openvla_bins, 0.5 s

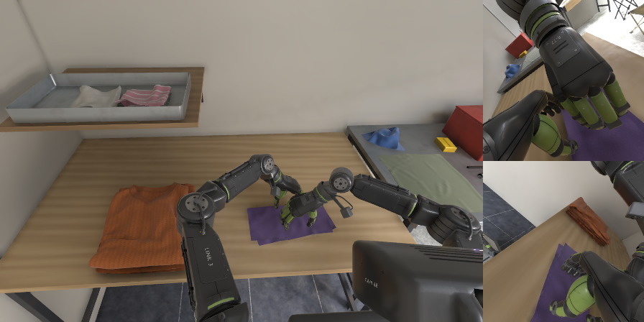R 194 219 883, -2 75 66, -99 6 -10, 63, tips 15 8 125, 21 85 125, 4 86 125, -13 86 122, -28 89 109. L 169 160 951, 0 78 63, -98 11 -14, 63, tips 15 -8 125, 21 -86 125, 4 -86 126, -13 -86 121, -28 -89 109. Base. Camera 777, 1 -76 -65

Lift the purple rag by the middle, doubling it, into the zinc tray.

125 145 142 128 126 125 167 128 128 128 128 128 128 128 128 128 128 128 128 128 128 128 130 145 143 126 130 130 168 128 128 128 128 128 128 128 128 128 128 128 128 128 128 128 128 128 128
